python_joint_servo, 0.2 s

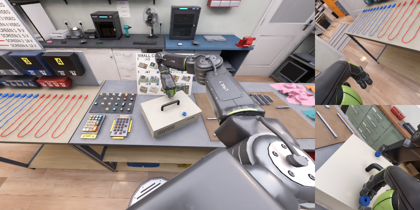R joints 93 32 -113 45 -63 113 17, 500 -344 112, 0 0 -100, -100 9 0, 12, tips 15 30 124, 24 57 125, 6 57 126, -10 44 56, -22 42 51. L joints 124 105 -107 130 62 -89 58, 345 468 219, 0 0 -100, -82 -57 0, 39, tips 15 -20 124, 23 -74 126, 6 -74 125, -10 -40 66, -21 -39 60. Torso joints 465. Base. Head -28 48. Camera 92 -37 572, 59 -31 -74, -47 -88 0
right.servo_j([1.619, 0.559, -1.965, 0.783, -1.100, 1.965, 0.292])
right.gripper.move(0.012)
right.move_thumb(0.015, 0.030, 0.124)
right.move_index(0.024, 0.057, 0.125)
right.move_middle(0.006, 0.057, 0.126)
right.move_ring(-0.010, 0.044, 0.056)
right.move_little(-0.022, 0.042, 0.051)
left.servo_j([2.168, 1.824, -1.868, 2.270, 1.081, -1.547, 1.006])
left.gripper.move(0.039)
left.move_thumb(0.015, -0.020, 0.124)
left.move_index(0.023, -0.074, 0.126)
left.move_middle(0.006, -0.074, 0.125)
left.move_ring(-0.010, -0.040, 0.066)
left.move_little(-0.021, -0.039, 0.060)
torso.move(0.465)
base.move(0.000, 0.000, 0.000)
head.move(-0.487, 0.837)

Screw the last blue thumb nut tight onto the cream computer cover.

right.servo_j([1.619, 0.557, -1.964, 0.783, -1.101, 1.965, 0.284])
right.gripper.move(0.000)
right.move_thumb(0.016, 0.043, 0.120)
right.move_index(0.022, 0.049, 0.122)
right.move_middle(0.006, 0.048, 0.121)
right.move_ring(-0.010, 0.043, 0.056)
left.servo_j([2.167, 1.823, -1.868, 2.269, 1.081, -1.546, 1.006])
left.gripper.move(0.040)
left.move_thumb(0.015, -0.019, 0.124)
left.move_ring(-0.010, -0.041, 0.065)
left.move_little(-0.021, -0.039, 0.059)
